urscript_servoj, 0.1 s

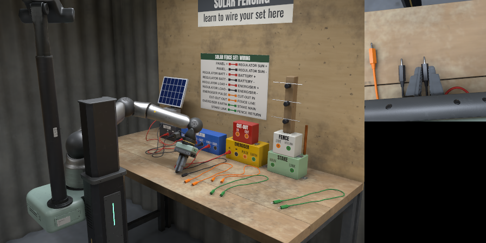R joints 57 76 -76 96 51 91 124, -75 -431 24, 0 50 -87, 100 0 0, 12. Torso joints 485. Base. Camera -1193 587 630, 71 -66 -24, -68 -73 -1
servoj([1.0023, 1.3250, -1.3333, 1.6676, 0.8986, 1.5965, 2.1584])
rq_move(228)
set_torso([0.485])
set_base([0.000, 0.000, 0.0000])

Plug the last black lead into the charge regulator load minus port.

servoj([0.9673, 1.2919, -1.3521, 1.6481, 0.8342, 1.5739, 2.0622])
rq_move(255)
set_base([0.000, 0.000, -0.0002])
